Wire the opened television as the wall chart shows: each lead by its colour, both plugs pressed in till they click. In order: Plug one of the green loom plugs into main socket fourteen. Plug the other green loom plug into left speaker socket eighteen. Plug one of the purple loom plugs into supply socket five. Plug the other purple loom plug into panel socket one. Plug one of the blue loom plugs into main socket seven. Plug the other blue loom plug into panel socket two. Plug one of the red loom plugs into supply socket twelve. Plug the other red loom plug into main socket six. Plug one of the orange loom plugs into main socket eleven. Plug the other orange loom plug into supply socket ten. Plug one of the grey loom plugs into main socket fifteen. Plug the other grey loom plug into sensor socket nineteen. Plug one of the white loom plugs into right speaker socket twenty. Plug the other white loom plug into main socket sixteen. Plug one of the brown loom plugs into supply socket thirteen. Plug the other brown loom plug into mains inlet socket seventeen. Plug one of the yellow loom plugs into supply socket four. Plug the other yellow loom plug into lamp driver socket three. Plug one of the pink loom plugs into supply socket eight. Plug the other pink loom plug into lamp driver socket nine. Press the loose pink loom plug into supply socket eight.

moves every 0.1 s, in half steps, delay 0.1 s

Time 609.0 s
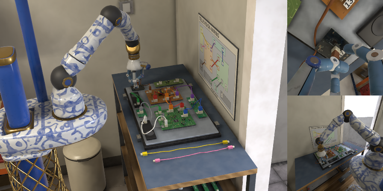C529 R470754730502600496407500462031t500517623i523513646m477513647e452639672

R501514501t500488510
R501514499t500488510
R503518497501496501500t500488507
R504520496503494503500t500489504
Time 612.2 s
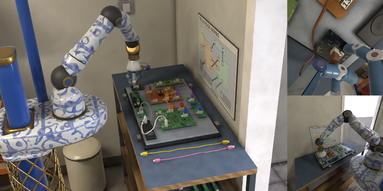C529 R470754730501600496407500463040t500530607i523513646m477515648e453640672

R476448491m499499499
R476426491m500498499
R483412489499502499500m501498499
R494406483499512499500
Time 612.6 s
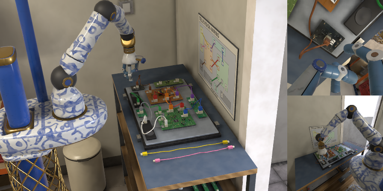C529 R465741728502600496407501463040t500530607i523513646m476515647e447632668

R510412474501524496500
R528430458504540490500
R541448443507556487500
R551464433509568484500
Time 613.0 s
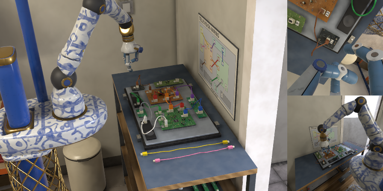C529 R470723719508600498401508492040t500530607i523513646m477514647e435620657

R560476425511574483500
R563486419512574484500
R567492415516572485500
R572498409519574482500
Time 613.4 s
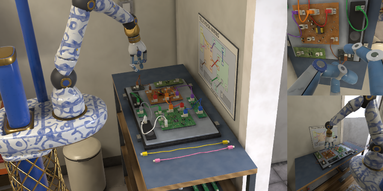C529 R483720704518598500411517542040t500530607i523513646m477514647e429615651

R574504405521574484500
R574506405523572483500
R574506405526572483500
R572504406528572485500
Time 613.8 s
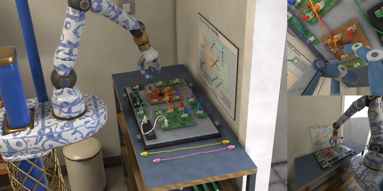C529 R500720683531595503450513586040t500530607i523513646m477514647e426613645

R574506408529570486500
R575506406532570486500
R572506406535568486500
R574506405538568486500
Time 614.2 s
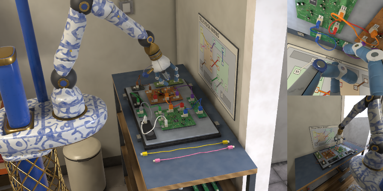C529 R519722661543590506509489599040t500530607i523513646m477514647e430614639

R577506405539568487500
R575508406541566488500
R572510409542562487500
R568512413541556488500
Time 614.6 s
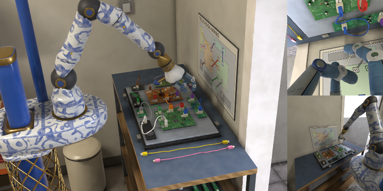C529 R534723642553584508549462579040t500530607i523513646m477514647e437617633

R563520422536548490500
R555532434529536492500
R549542444524528495500
R542548451518522495500
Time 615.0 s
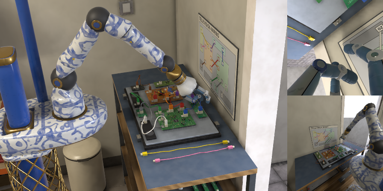C529 R547728625561579509568443546040t500530607i523513646m477514647e446625619

R536552457515516495500
R535556459514514497500
R536556460514514497500
R536556460515514495500
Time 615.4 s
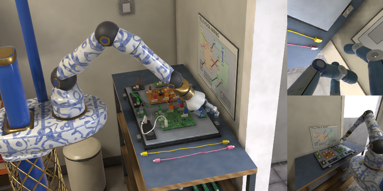C529 R556740615563577510572437529040t500530607i523513646m477514647e454636608

R534552460514514497500
R531546463511512497500
R526540472510510495500
R518526481508508497500
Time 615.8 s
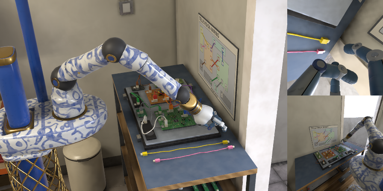C529 R564751605566574510573433513040t500530607i523513646m477514647e461651596

R509514490
R506506497
hold
hold
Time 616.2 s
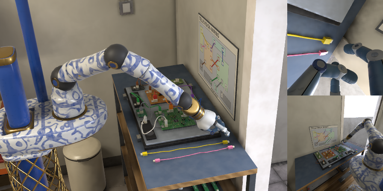C529 R565753604567574511573432510040t500530607i523513646m477514647e462654595

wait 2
R500508500
R500520500
R501532499501502501500
R501540499500502503500
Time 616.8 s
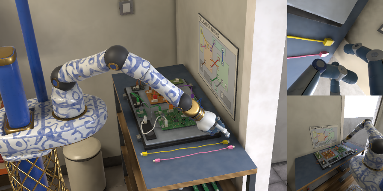C529 R565756604567573511573432511040t500530607i523513646m477514647e462656594

R501538501
R500532500
R500520500
R500510500
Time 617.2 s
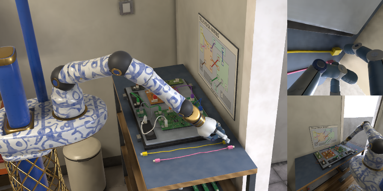C529 R566764604566574510574433510040t500530607i523513646m477514647e465661593

R500504500
hold
hold
hold
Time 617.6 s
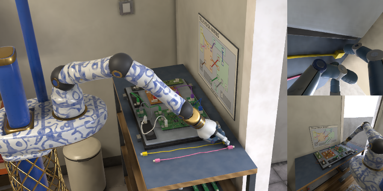C529 R566765603566574510574433510040t500530607i523513646m477514647e465663593

Ri492495502m508495502
hold
Ri492495501m508495501
Ri490494499m511494498
Ri489494498m512493497
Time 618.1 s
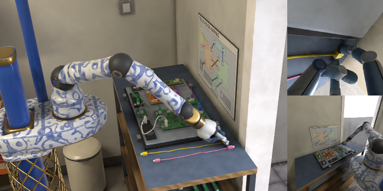C529 R566765603566574510574433510030t500530607i517510649m483510649e465662593

Rm511493498
Ri489494497m512493497
Ri487493496m513493495
Ri487494495
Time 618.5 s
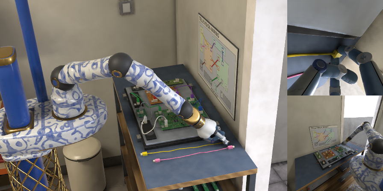C529 R566764603567574510573433510024t500530607i514507650m488507650e465662593

hold
hold
R499492501
R499476501
R500466500
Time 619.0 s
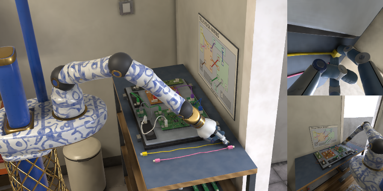C529 R566764604566574510574433510022t500530607i514505650m487504650e465661593

R499468499
R501480499
hold
hold
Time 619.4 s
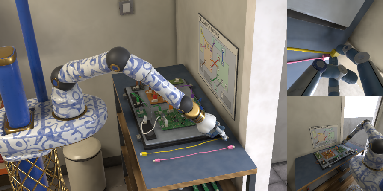C529 R566758604566574510574433510022t500530607i514503650m487503650e463657595

hold
R496494499
R490488499
R484478499500500503500
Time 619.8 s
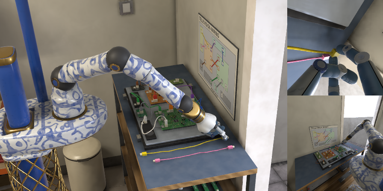C529 R565757603566574510574433510022t500530607i514503650m487503650e463656595

R479470497
R471458496500500503500
R463448493500500503500
R456436495499500504500
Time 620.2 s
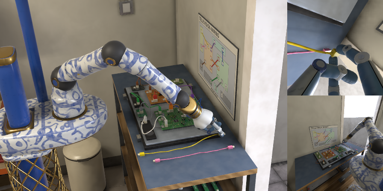C529 R561751603565575510575434510022t500530607i514503650m487503650e459649595

R449426494499500507500
R440414491
R434404489499500507500
R430398490500498508500
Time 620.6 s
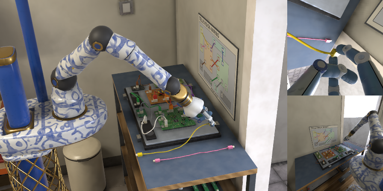C529 R547732601562578509577437510022t500530607i514503650m487503650e443630600

R429398492500498508500
R427398490500500508500
R427396490500500508500
R427396490499498510500
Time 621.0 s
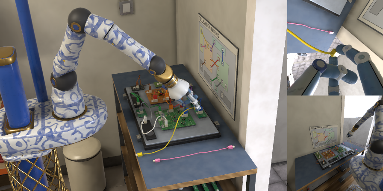C529 R533713599559580508580441511022t500530607i514503650m487503650e429619607

R429396489499498510500
R430398490500500508500
R433400490500500508500
R439410490
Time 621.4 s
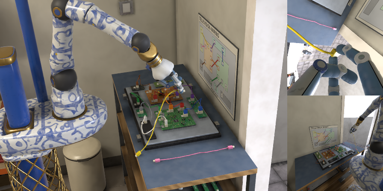C529 R517690596554584508583445512022t500530607i514503650m487502650e413610622

R446422491500498506500
R454432493500498506500
R460440493500500506500
R469452496500500506500
